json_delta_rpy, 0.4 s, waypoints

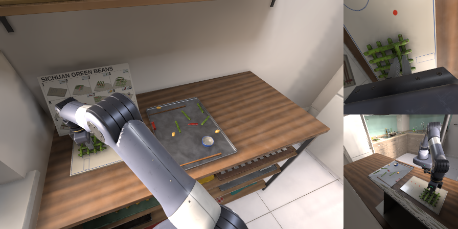R 555 351 45, -1 -1 -100, -100 -4 1, 10. Base. Camera 20 130 674, 68 -22 -70, -30 -95 0

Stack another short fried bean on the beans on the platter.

{"arm": {"position": {"x": -0.3, "y": 0.1, "z": 5.4}, "rotation": {"roll": 0.1, "pitch": -0.1, "yaw": 0.0}, "grip": 0.23}, "base": {"forward": 0.1, "left": 0.1, "turn_left": 0.0}}
